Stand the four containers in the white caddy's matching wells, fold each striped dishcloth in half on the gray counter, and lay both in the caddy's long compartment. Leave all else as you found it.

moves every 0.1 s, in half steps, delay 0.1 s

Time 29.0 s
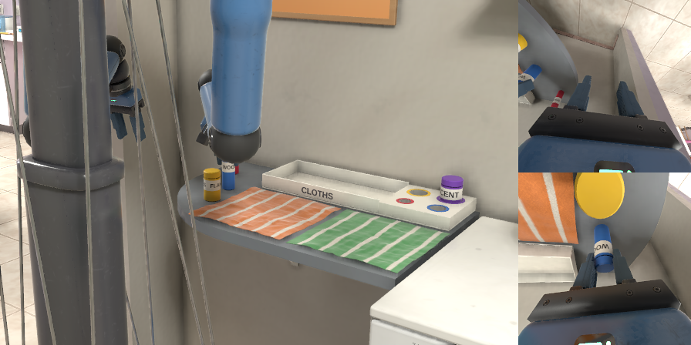C518 R483631678512590542404500527031e489589575 L422617682515595527413500550048e397591593

R500498500500500500490
R500498500500500500490
R500500500500500500490
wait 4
R516466492
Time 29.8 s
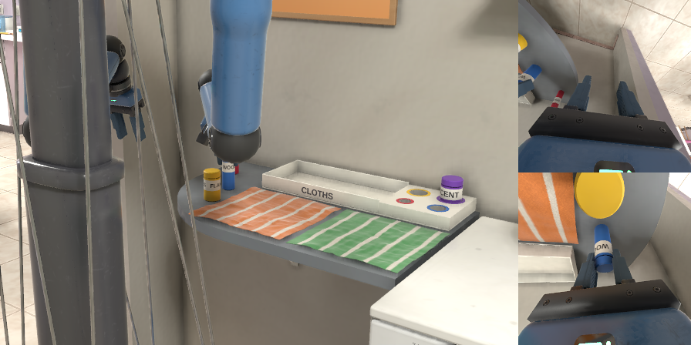C518 R483631678512590542404500527030e489589575 L422617682515595527413500550048e397591593

R534434484
R555428474500502500500
R573438468500504500500
R588460462500506500500
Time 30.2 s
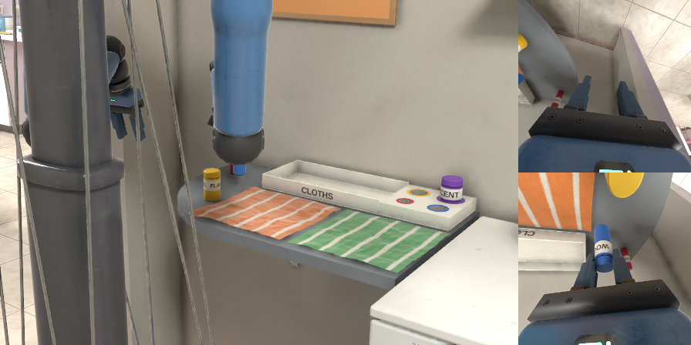C518 R492618674512590542404500528030e491589574 L422617682515595527413500550048e397591593

R597482457500510500500
R601496456500510500500
R601498456500510500500
R599500456499512498500
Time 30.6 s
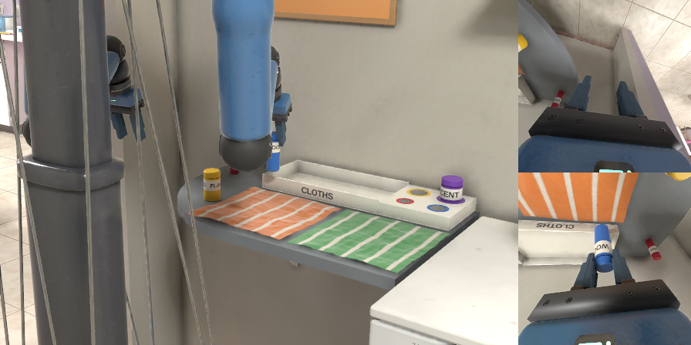C518 R513614664514590541406499534030e495591567 L422617682515595527413500550048e397591593

R599500456499512498500
R601500456499510498500
R601498456499510498500
R599500456500510500500
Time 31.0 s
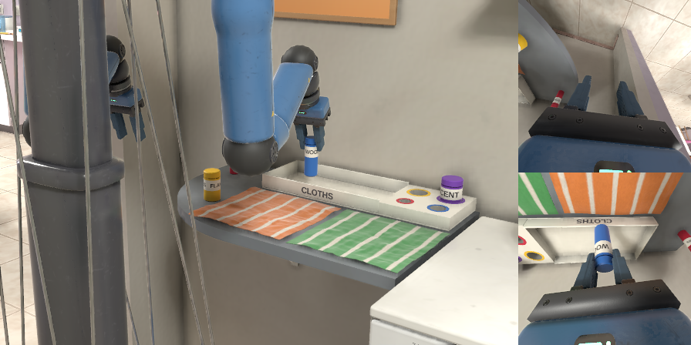C518 R535614655518590540409500541030e497591562 L422617682515595527413500550048e397591593

R599500456500512500500
R599500456499512498500
R601498456499510498500
R601498456499510498500
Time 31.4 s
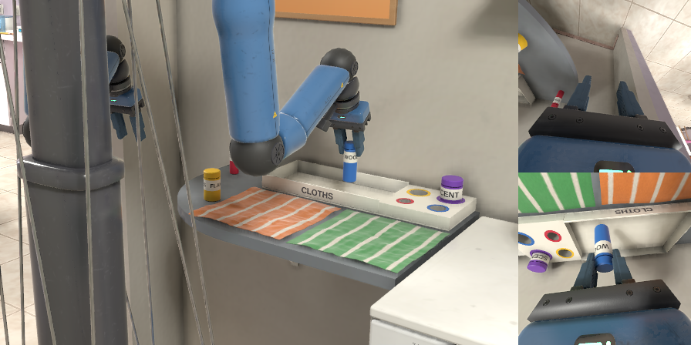C518 R557615645521590538413500549030e500591562 L422617682515595527413500550048e397591593

R599500456500510500500
R599498456500510500500
R595498458499510498500
R579498466499510498500
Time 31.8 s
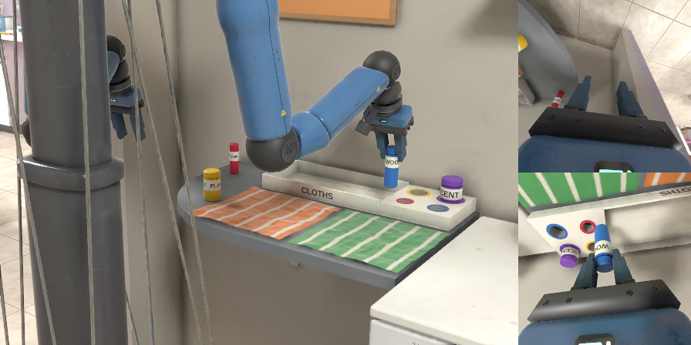C518 R579614635523590537416499555030e507590565 L422617682515595527413500550048e397591593

R556498474
R529498486500504500500
hold
R498500501
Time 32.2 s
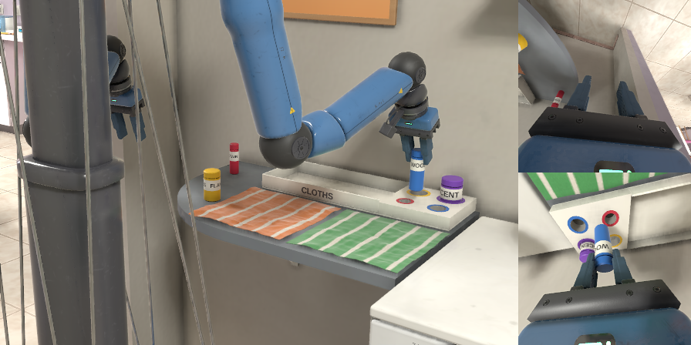C518 R590614630525590536419499558030e513589567 L422617682515595527413500550048e397591593

hold
hold
hold
R520502484
R542504470
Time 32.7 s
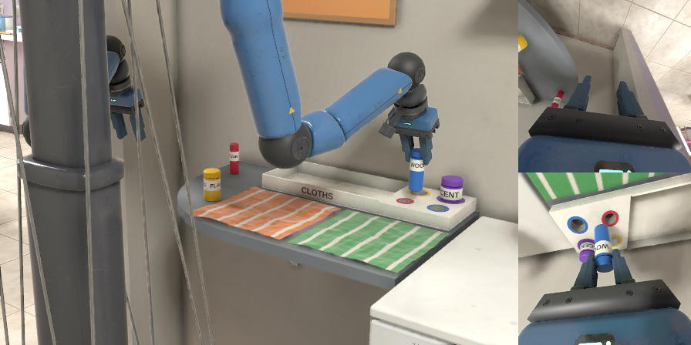C518 R590615630525590536419500558030e513589567 L422617682515595527413500550048e397591593

R549508464
R546512467
R528522477
R512530492499500498500
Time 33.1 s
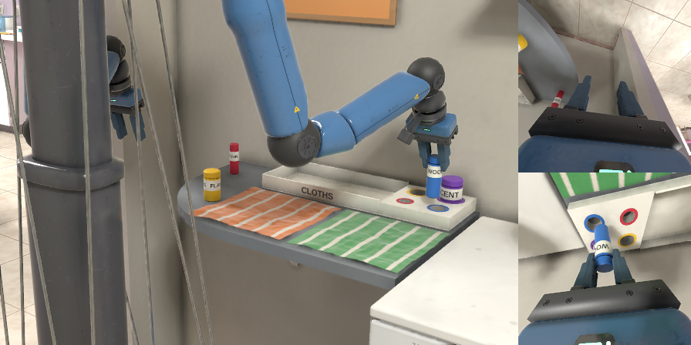C518 R599617623525590536419499558030e517588566 L422617682515595527413500550048e397591593

R503536497
R500538500
R497538499
R497534499
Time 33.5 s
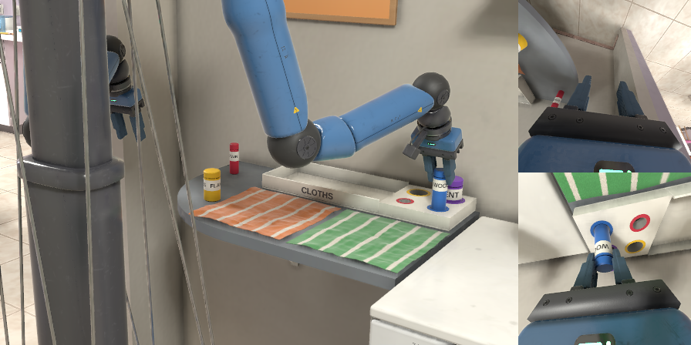C518 R601624622526590536419500558030e517588565 L422617682515595527413500550048e397591593

R500520500
hold
hold
R500500500500500500515
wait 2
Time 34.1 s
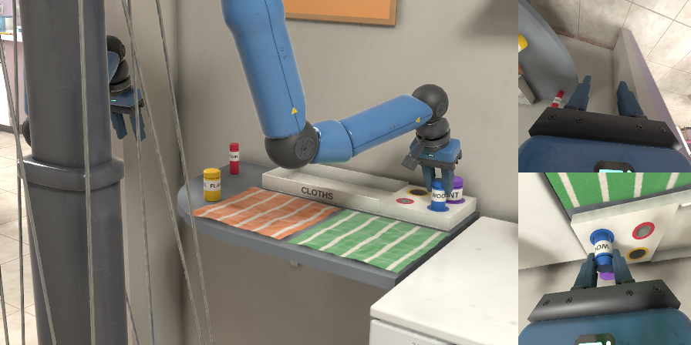C518 R601629622526590536419500558030e516588565 L422617682515595527413500550048e397591593

hold
hold
hold
R497494499
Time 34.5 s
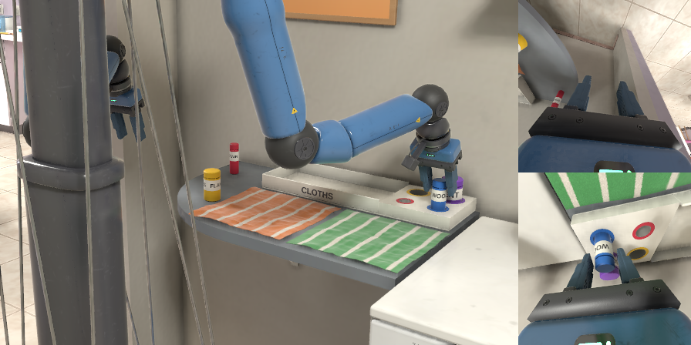C518 R601629622526590536419500558045e516588565 L422617682515595527413500550048e397591593

R487464492
R473436488500498500521
R441444500500494500500
R409468513500490500500
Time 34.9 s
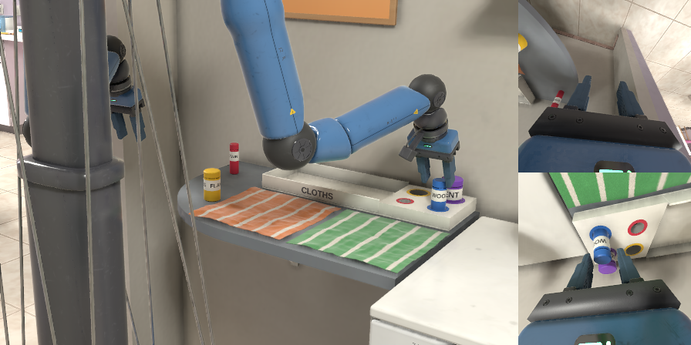C518 R598622621526590536419500558045e514589564 L422617682515595527413500550048e397591593

R394488523500488500500
R391500528500486500500
R391504528501486502500
R391506528501486502500
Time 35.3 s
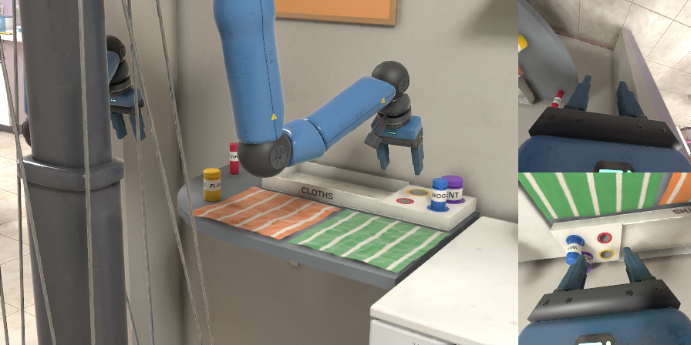C518 R576618625523590538414501551066e502591559 L422617682515595527413500550048e397591593

R391506528501486502500
R391504528501486502500
R391504528500486500500
R391504528500486500500
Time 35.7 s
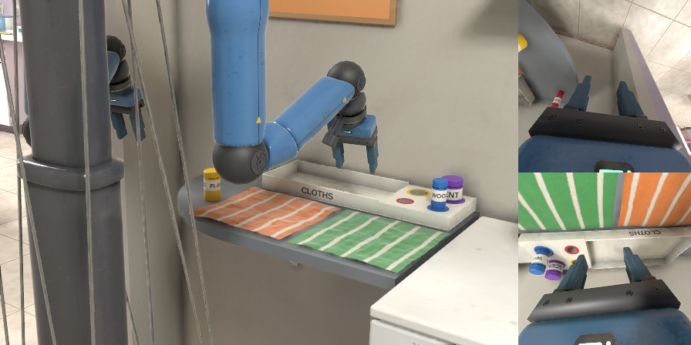C518 R553619631518590540409500542066e492592551 L422617682515595527413500550048e397591593

R391506528501488502500
R391506528501488502500
R391504528501486502500
R391504528501486502500
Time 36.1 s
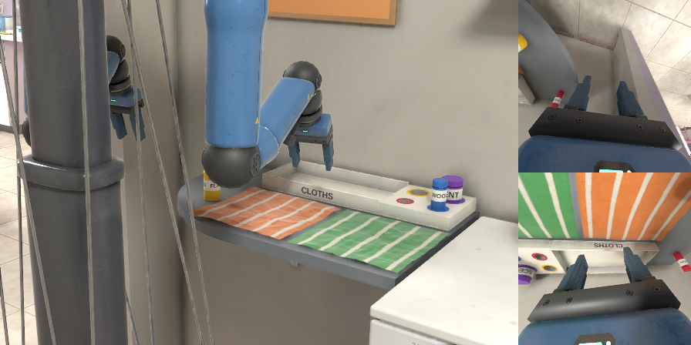C518 R529620637515590541406501533066e489591544 L422617682515595527413500550048e397591593

R391504528501486502500
R391504528500486500500
R390504530500486500500
R389506529501486502500
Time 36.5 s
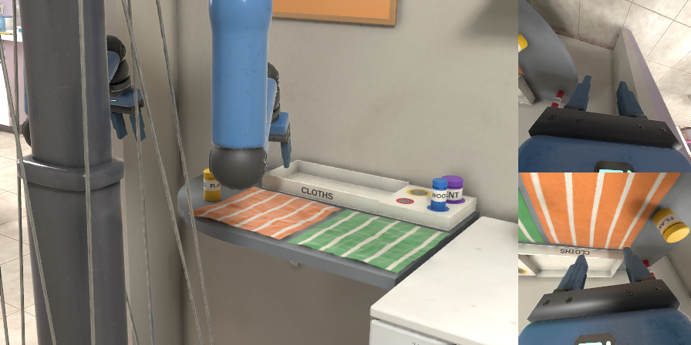C518 R505621643511590542403501523066e493591542 L422617682515595527413500550048e397591593

R391506528501486502500
R396504528501486502500
R415502524501490502500
R438502516501492502500
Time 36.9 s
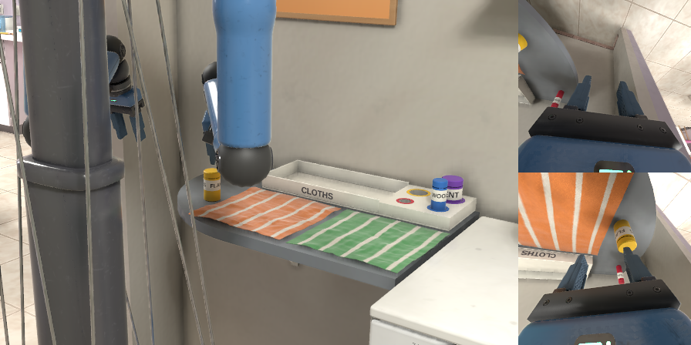C518 R481622650507590544401501514066e494592549 L422617682515595527413500550048e397591593

R467502509
R491500503
hold
hold
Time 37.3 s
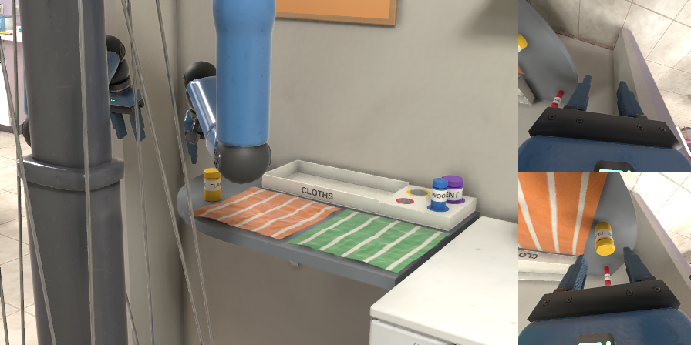C518 R473622652505590544401500510066e494592553 L422617682515595527413500550048e397591593

R502530512
R502558523
R500562525
R502550523
